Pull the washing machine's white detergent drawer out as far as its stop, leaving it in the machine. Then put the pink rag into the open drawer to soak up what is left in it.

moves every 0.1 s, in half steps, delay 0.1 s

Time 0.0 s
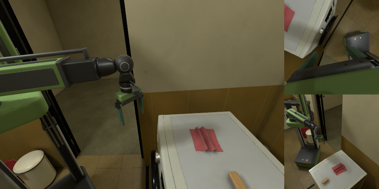C528 R479596374500600500426500432110e454529370

hold
R504500492493496498500
R506498479480490496500
R513492466465484493500
R518482456453480490500
R524470451443476488500
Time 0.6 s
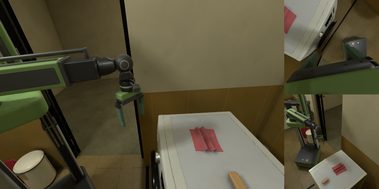C528 R481595369504599485431492428110e453529375

R527456451437472488500
R531444456436472486500
R534430463436472486500
R535418470436472486500
R536406480436472486500
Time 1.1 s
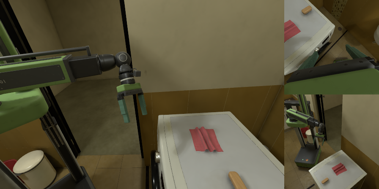C528 R487584360520582446444464425110e450529389

R535396492436472486500
R535386504436472486500
R534378516434472488500
R533370527434472488500
R531366542436470486500
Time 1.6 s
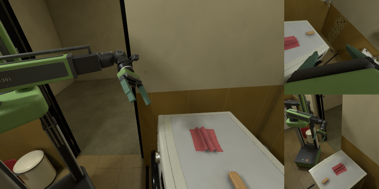C528 R493564361538552424453440436110e446529400

R527362556436470486500
R523358570436470486500
R520356583435472485500
R513358596435472485500
R508360609436472486500
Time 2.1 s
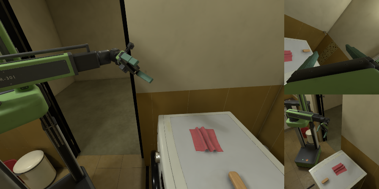C528 R498536374558511419457420458110e439529414

R503366621436472486500
R497372629439472486500
R492384633441474487500
R487396629446476488500
R485414615453478490500
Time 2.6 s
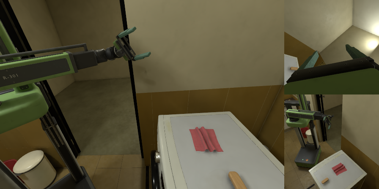C528 R498511399571472436454412487110e431529426

R486434598461482491500
R490454569474488494500
hold
hold
hold
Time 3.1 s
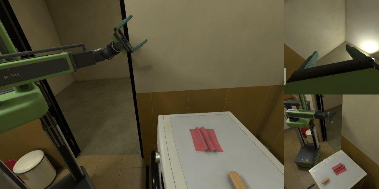C528 R495500415575456450450413501110e426529432

R500498500500498500500
hold
hold
hold
R500504497
R502510499e500510500
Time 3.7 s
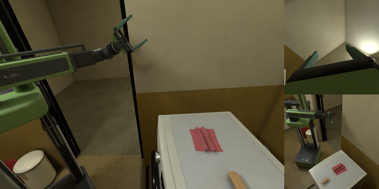C528 R495500415575456451450413501110e426529432

R500518500e500520500
R500528500e500530500
R500536500e500538500
R500544500e500544500
R500552500e500550500
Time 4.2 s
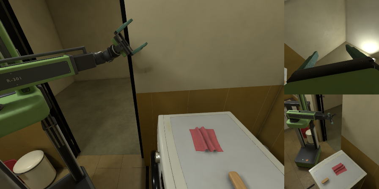C528 R495506415575456451450413501110e426535432

R500560500e498554501
R502566499e498558501
R500570497e498558501
R502568499e498558501
R500566500e498558501
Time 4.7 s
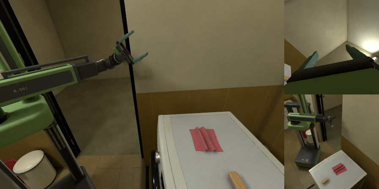C528 R495519415576457451451413500110e425547432

R500564500e498558501
R500564500e498558501
R500562500e500558500
R500562500e500558500
R500560500e500558500
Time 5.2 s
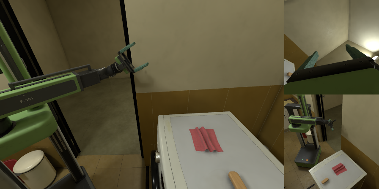C528 R495530415576458451451413500110e425557432

R500562500e500558500
R500562500e500558500
R502564499e500558500
R502564499e500558500
R500564497e500558500
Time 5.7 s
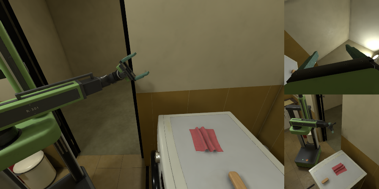C528 R495542415576457451451413500110e425570432

R499566498e498558501
R500562500e500558500
R500562500e500558500
R500562500e500558500
R500564500e500558500
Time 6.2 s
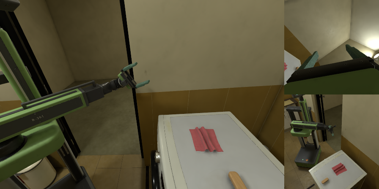C528 R495556415576457451451413500110e425585432

R500564500e500558500
R500564500e500558500
R502562499e500558500
R500562500e500558500
R500562500e500558500
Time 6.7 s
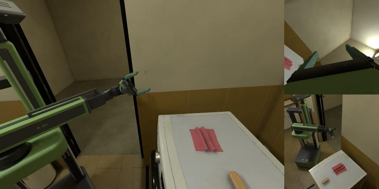C528 R495569415576457451451413500110e425597432

R500564500e498558501
R500564500e500558500
R502564499e500558500
R502562499e500558500
R502562499e500558500
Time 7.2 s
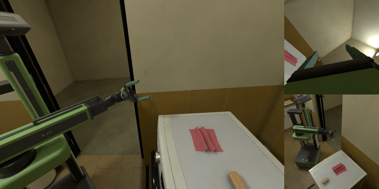C528 R495580415576458451451413500110e425607432

R500562500e500558500
R500562500e500558500
R500560500e500558500
R500556500e502558499
R499548498e502556499
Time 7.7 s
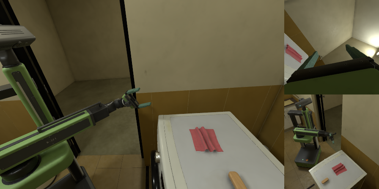C528 R495592415576457451451413500110e425620432

R499540498e502546499
R500530500e502534499
R502522499e502522499
Re501514502
hold
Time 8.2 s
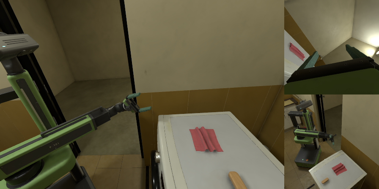C528 R495600415575456451450413501110e426629432

hold
R500500500
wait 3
R500506500e500506500
R500514500e500516500
R500526500e500528500
R500538500e500540500
R500550500e500548500
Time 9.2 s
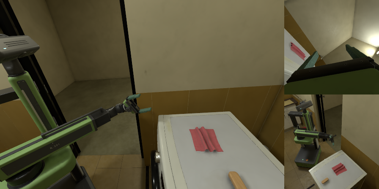C528 R495602415575456451450413501110e426633432

R500560500e498554501
R500570500e497558503
R500568500e498558501
R500566500e498558501
R502566499e500558500
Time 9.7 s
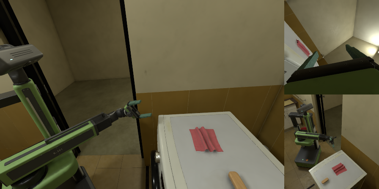C528 R495615415576457451451413500110e425645432

R502564499e500558500
R500562500e500558500
R500562500e500558500
R500562500e500558500
R500566500e498558501
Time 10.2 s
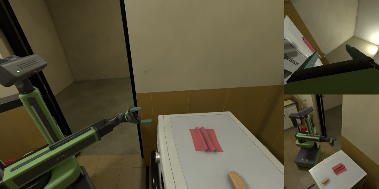C528 R495626415576457451451413500110e425655432

R500564500e500558500
R500564500e500558500
R500562500e500558500
R500562500e500558500
R499564498e500558500
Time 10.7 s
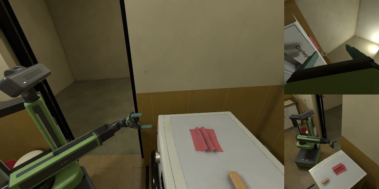C528 R495639415576458451451413500110e425667432

R500564497e500558500
R502564499e500558500
R502562499e500558500
R500562500e500558500
R500562500e500558500
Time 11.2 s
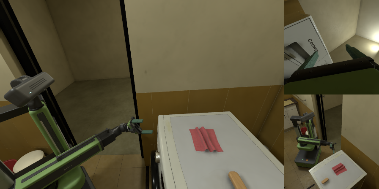C528 R495653415576458451451413500110e425682432

R500560500e500558500
R500556500e502558499
R500546500e503554497
R500534500e502542499
R500522500e502524499
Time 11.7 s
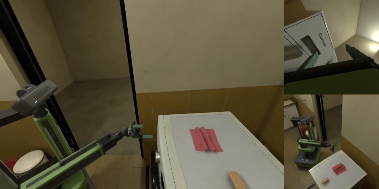C528 R495664415575456451450413501110e426694432

hold
hold
hold
R517494496500502497500
R533490493500504494500
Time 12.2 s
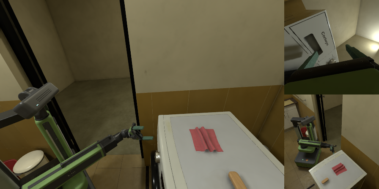C528 R495666415575456451450413501110e426695432

R548486491502506490500
R549484490501506489500
R546482492501504489500
R543482495501502489500
R536482496499500490500
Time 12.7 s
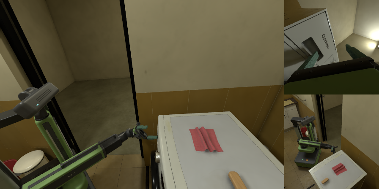C528 R503663414571452448445416502110e436695433

R527484498499500490500
R516486500499500493500
R506486500501500492500
R500486500501500492500
R494484500499498490500
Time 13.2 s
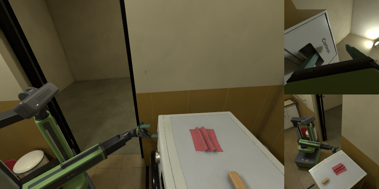C528 R508660414567447448439420502110e443695434

R484486500
R469490500
R446494501
R428496501
R413496503
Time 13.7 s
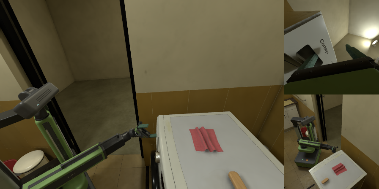C528 R503658414566445449437423502110e437695433

R408498502
R405498502
R406498504
R408498502
R410496503
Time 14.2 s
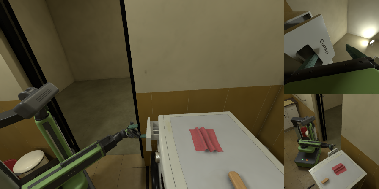C528 R483658414566445449437423502110e419695432

R423496502
R435496500
R452498502
R460498500
R469498500
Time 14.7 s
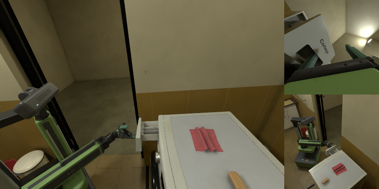C528 R469658414566445449437423502110e407695431

R474496501
R483496501
R490498501
hold
R497500500500502500500
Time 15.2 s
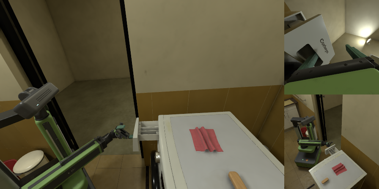C528 R465658415566445449436423502110e404695431

hold
hold
R499506498501500504500
R500514500501500507500
R500520500500500513500
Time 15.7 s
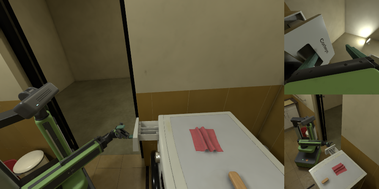C528 R465658415566445448437423502110e404695431

R499522498500502513500
R494522490503504513500
R486520480505508509500
R478518471508512504500
R472512464512516498500
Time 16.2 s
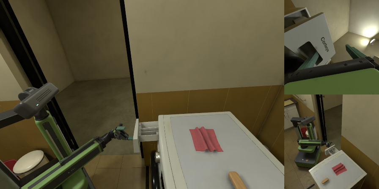C528 R464662413569451447443418502110e401695431

R468508459513518494500
R465506459513518491500
R474504469
R486502483505508496500
hold
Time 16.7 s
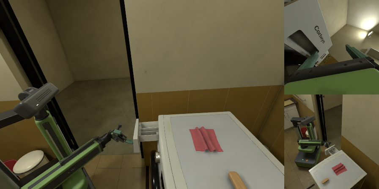C528 R458664406561454436440420502110e401695430

hold
R500500500
hold
R500498500
R500494500
R500486500e500486500
R500478500e500476500
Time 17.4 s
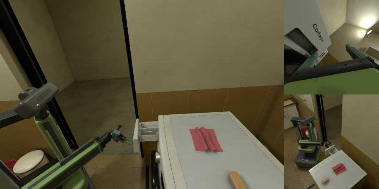C528 R457664405560453434440420502110e401695430

R500468500e500468500
R500460500e500460500
R500450500e500452500
R500442500e500446500
R500436500e502442499
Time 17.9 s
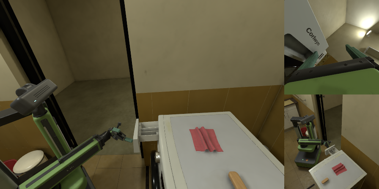C528 R457656405560453434440420502110e401686430

R500428500e503442497
R500430500e503442497
R500432500e502442499
R500434500e502442499
R502438499e500442500
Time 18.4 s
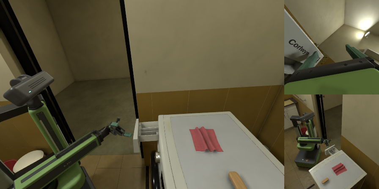C528 R457643405559452435439421503110e401674430

R502436499e502442499
R500436500e502442499
R500436500e500442500
R500436500e500442500
R500436500e500442500
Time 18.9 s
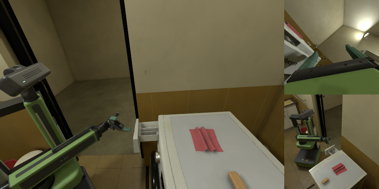C528 R457630405559452435439421503110e401661430

R500434500e500442500
R500438500e500442500
R500438500e500442500
R500436500e500442500
R500436500e500442497
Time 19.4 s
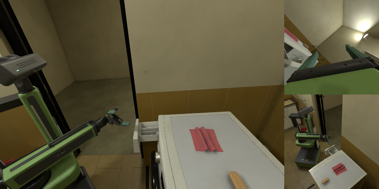C528 R457618405559452435439421503110e401649430

R500434500e500442497
R502434499e500442497
R500434497e500442497
R499436498e499442498
R500438500e500442500
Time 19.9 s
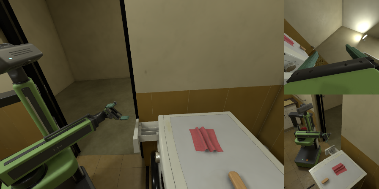C528 R458605405559452435439421503110e401636430

R500438500e500442500
R500436500e500442500
R500438500e500442500
R500438500e500442500
R500436500e500442500
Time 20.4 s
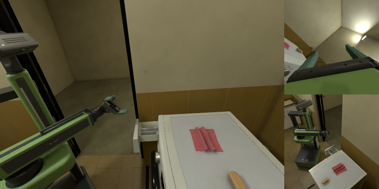C528 R457594405559452435439421503110e401626430

R500436500e500442500
R500436500e500442500
R502438499e500442500
R502438499e500442500
R500440500e500442500
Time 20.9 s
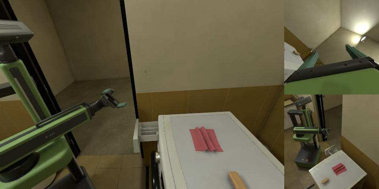C528 R457580405559452435439421503110e401611430

R500444500e498442501
R500452500e497446503
R500462500e498456501
R500472500e500470500
R500482500e500482500
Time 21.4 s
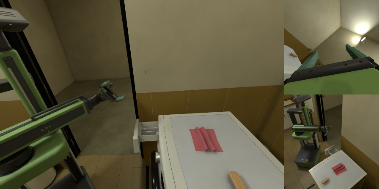C528 R457570405560454434440420502110e401601430

hold
hold
hold
R506502498503500500500
R532518488511496501500
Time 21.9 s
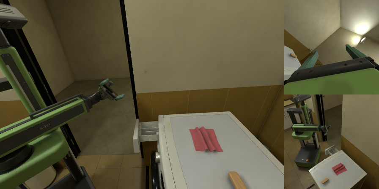C528 R458569405560454434440420502110e401600430

R564536480521492503496
R601558467534488506500
R625574462541484508500
R641586459546482508500
R647592460549480508495
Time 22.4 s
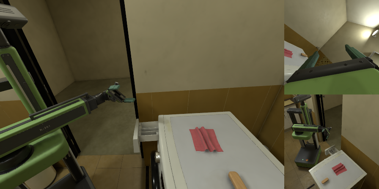C528 R474578400565467431442420483106e410600429

R651596461552480509500
R651598464553480510500
R651600464553480510500
R650600467555478509495
R650600467556478510500
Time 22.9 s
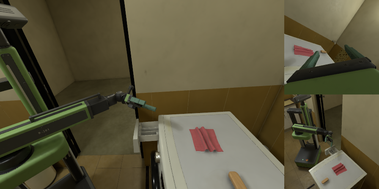C528 R508599392576499435453431446096e437600422

R650598470557476509497
R651598471559476511500
R651594471562476511497
R651592471564474511500
R650586470566474510500
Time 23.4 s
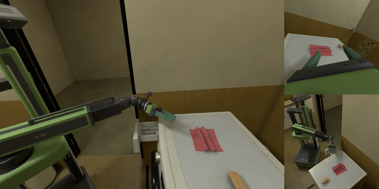C528 R540618386584528454468457416090e461600407

R640576470566474510500
R627564471562474511496
R603550473555478509500
R578534478543482508500
R546518487528488505500
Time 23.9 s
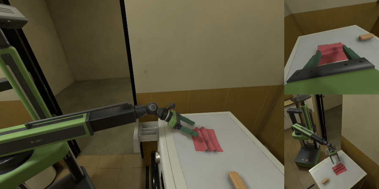C528 R563631381587546481483492402086e479600390

R523508493
hold
hold
hold
R520518496501500507500
